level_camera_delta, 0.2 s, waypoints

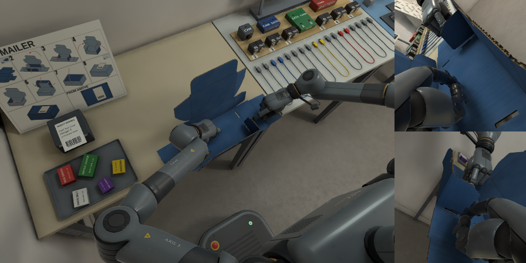R 343 929 513, -21 97 -9, -93 -23 -28, 0, tips 35 77 95, 30 110 120, 6 40 64, -13 38 59. L 95 932 410, -3 98 17, -79 8 -61, 0, tips 36 -77 94, 30 -110 121, 6 -40 64, -13 -38 60. Base. Camera 1791, 6 90 42, 100 -7 0

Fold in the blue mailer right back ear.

R498496520498496496500t501501500i500500500m500500500r500500500 L499514499496500505500t500500500i499509503m500500500r500500500 B500500500
